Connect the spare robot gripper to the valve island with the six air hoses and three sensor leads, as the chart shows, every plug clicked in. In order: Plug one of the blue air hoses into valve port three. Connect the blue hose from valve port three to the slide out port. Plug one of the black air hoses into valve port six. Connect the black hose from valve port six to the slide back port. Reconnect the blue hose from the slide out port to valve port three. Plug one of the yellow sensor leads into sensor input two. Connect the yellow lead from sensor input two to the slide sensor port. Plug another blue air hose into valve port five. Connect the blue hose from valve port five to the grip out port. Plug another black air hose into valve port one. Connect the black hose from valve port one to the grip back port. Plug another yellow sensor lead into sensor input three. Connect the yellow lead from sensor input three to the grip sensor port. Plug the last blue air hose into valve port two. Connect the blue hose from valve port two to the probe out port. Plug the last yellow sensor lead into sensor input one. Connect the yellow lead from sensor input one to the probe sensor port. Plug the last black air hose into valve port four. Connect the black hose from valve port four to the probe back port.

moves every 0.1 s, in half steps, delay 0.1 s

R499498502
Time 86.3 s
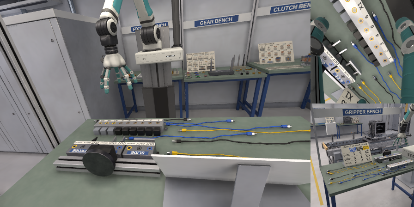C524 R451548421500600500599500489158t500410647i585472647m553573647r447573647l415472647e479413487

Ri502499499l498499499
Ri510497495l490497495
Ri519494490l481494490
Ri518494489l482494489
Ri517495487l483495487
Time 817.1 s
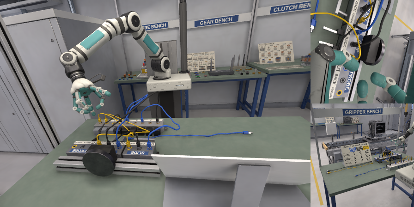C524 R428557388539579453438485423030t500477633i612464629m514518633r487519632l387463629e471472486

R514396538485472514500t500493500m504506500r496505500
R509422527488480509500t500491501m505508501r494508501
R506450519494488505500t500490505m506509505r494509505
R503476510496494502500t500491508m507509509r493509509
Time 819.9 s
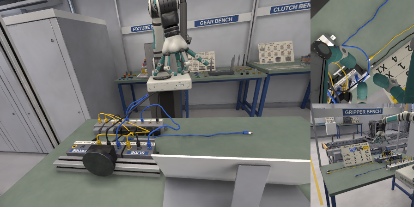C524 R533540397509600498481499402036t500473633i613464629m515521633r485520632l387464629e511458498

R604566498503494510500t500506496i496501503m497496497r503496497l505501504
R591584499503496510500t500502500i500499500m499499500r501499500l500499500
R580594498501498508500t500501500i500499500m499499500r501499500l501500500
R561602499500500507500t500499502i502499498m501501502r499501502l498500498
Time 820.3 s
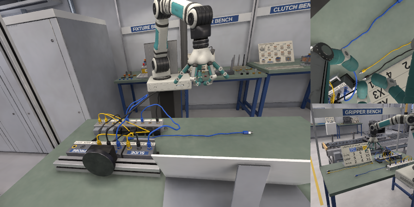C524 R550556396502600500484500401031t500476632i612463630m514519632r487519632l389463630e519462489

R540606500499500504500t500500501m500499500r500500501l499500499
R516610499t500503499i498501502m498497499r502498499l501501502
R498612499t500501500i501500499m499500500r501500500l499500499
R489614502i503499497
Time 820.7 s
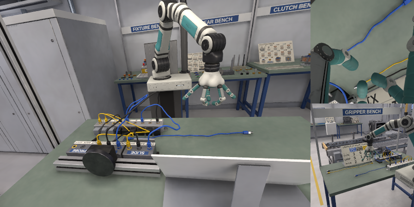C524 R556580395500600500484500401028t500478632i610464632m513518632r487518632l389464631e524468479

R487610500i503499497m501501501r499501501
R487602500i503499497
R487590500
R489566502
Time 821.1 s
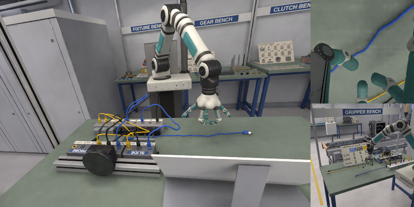C524 R553603395500600500484500401030t500477632i611464631m513518633r487519633l387464629e527475469

R492540501
R496516502
hold
hold
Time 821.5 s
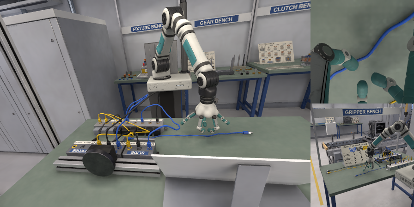C524 R553609395500600500484500401030t500477632i611464631m513518633r487519633l387464629e528478467

hold
hold
hold
R497498500
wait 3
R493522502500498500500t500503500m498497500r502497500
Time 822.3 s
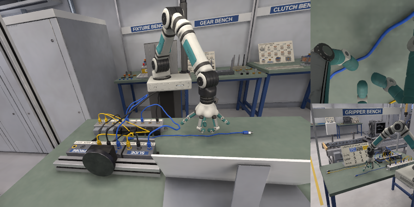C524 R553609395500600500484500401030t500477632i611464631m513518633r487519633l387464629e527478467

R490548503500494500500t500501499i502500498m499499499r501499499
R492552501t500504498i500500499m498497498r502497498l502500502
R496540502t500502500i502499498m499498500r501498500l500499500
R498526503t500501500m499499500r501499500l500500501
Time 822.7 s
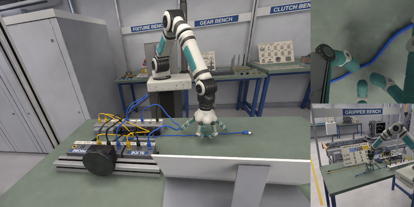C524 R551619395500600500486500401024t500480631i609464633m512516632r488516632l388463630e529482462

R498514503t500503498i501500499m498497498r502497498l504502504
R499506502t500501501i502500498m499500500r500499500l500501500
Rt500501500i501500499m499499500r501499500l500500499
Rt500503499i499500501m498497499r502497499l501500501
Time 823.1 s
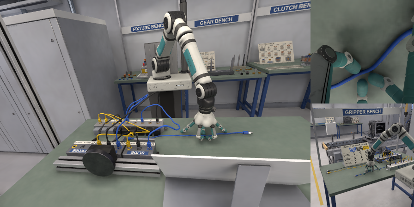C524 R551621395500600500486500401020t500482631i610464632m510514631r489514631l390464632e529483461

Rt500505497i495501504m497495497r503496497l505501504
Rt500506497i493502505m497495497r503495497l507502505
Ri493503506m497496498r503496498l507502506
Rt500503499i494502505l506502505
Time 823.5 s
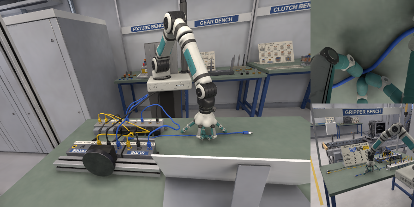C524 R551620395500600500486500401007t500488628i608465634m507509628r493509628l391465633e529483461

Rt500502500i494502505m498498500r502498500l506502505
Rt500502500i493502505l508503506
R499498502500500500500t500502500m497498499r503498499l508503506
Rt500502500i494502505m497498499r503497499
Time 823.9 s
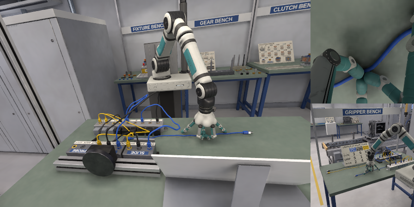C524 R551620395500600501486501401004t500491628i606465635m507507629r493508629l395466636e529483461

Rt500502500i494502505m497498499
Rt500502500i494502505m497498499
Rt500502499m496498498r504497498
Rt500502499i495502504
Rm496498498
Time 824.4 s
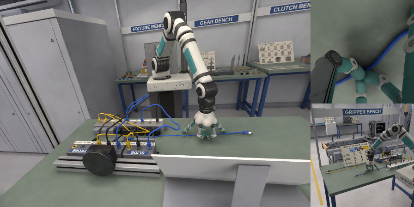C524 R551620395500600501486501401000t500493628i604466637m506505629r494505630l397467638e529483461

Rt500501500i494502504l504501503
R503506502t500498503i492503506m499502501r501501501l507502505
R514508501t500497503i496502503m499503502r501502502l503501502
R530510500i499501501l501500500
R548512499t500501500i502500499m497499500r502499499l499499499
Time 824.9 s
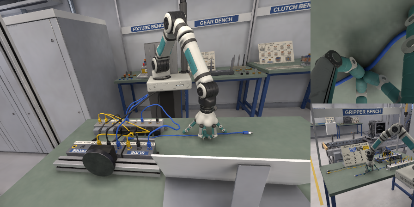C524 R554620394501600501486501401003t500490631i602466638m506507631r493507632l396467637e530484460

R568514499t500505497i502500499m496497497r504496496
R582512497497500500500t500506496i499501501m496496497r505496495l503500502
R588512499i497502503r505496496l504501503
R590512498i496502503l505501504
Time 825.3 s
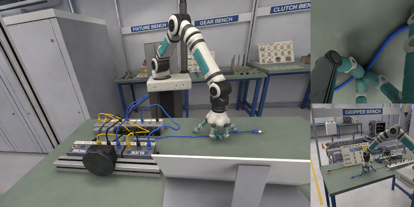C524 R570620393500600501487501401002t500491630i605465636m505506630r493507631l395466636e538488460

R590512498i495502504
R590512498l505501504
R590512498
R590512498
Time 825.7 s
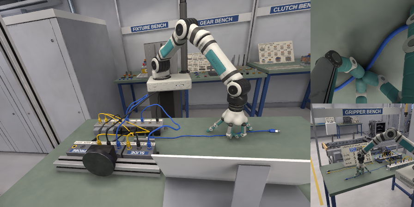C524 R589620391501600501487501401001t500491630i603465637m505506630r493507631l394466636e547495459

R588512499497500500500
R588512499
R590512498
R590512498
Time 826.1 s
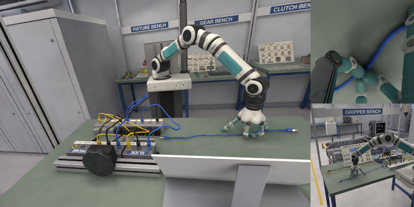C524 R608620390501600501487501401001t500491631i603465638m505506630r493507632l394466635e555504459

R590512498
R586512500
R578512499
R564512501
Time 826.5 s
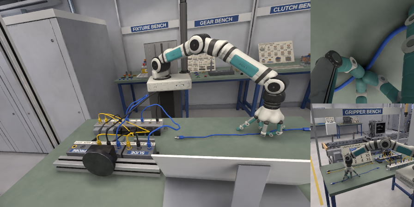C524 R626620389501600501487501401001t500492631i603465638m505505630r493507632l394466635e564517459

R544512501
R526512502i497502502
R512512504
Rl507502505
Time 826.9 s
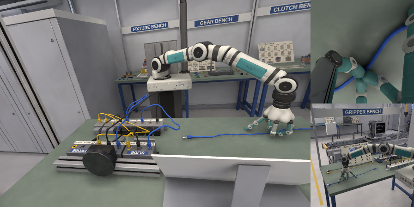C524 R632620388501600501487501401001t500492631i602465638m505505630r493507632l394466635e567524459

Ri495503504
Ri494503504
Ri495503504l504501503
R500510503t500499499i500502500m500502500r501501498l502500501
R499508504t500497501i508499493m501503502r500502500l497498497
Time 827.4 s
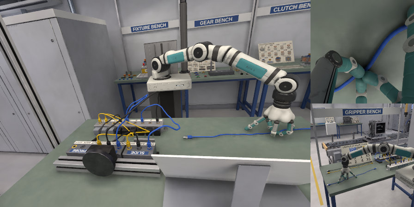C524 R633620388502600501487501401002t500491630i602466638m505506630r494507631l392466634e567524459

R496502505t500492502i510498492m505508502r497507501l495498496
R488494506498500503500t500495502i510498492m503506503r498504502
R471480505496498502500t500494501m506509504r497505501l497499497
R446468505497496500500t500498500i504499496m504508504r499502500
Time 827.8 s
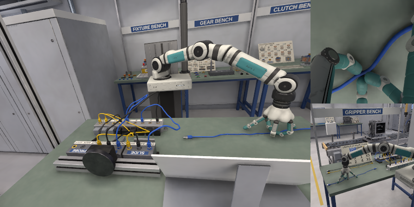C524 R630619389501600499488500401014t500485632i611464631m509512632r491512632l389464631e565518460

R420462507500494500500t500495500m504506501r497505500
R400466510502494501500t500493500i502499498m504505500r496506500
R387474510499494502500t500493500i504499496m503504499r496506500l497499497
R382482511499496502500i504499497
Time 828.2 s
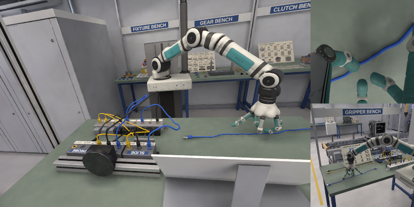C524 R610612390501600499492499400029t500477632i611464631m513518633r487518632l389464631e555500462

R380490510
R378498508502498501500i501500499l498499498
R377502510
R379502511
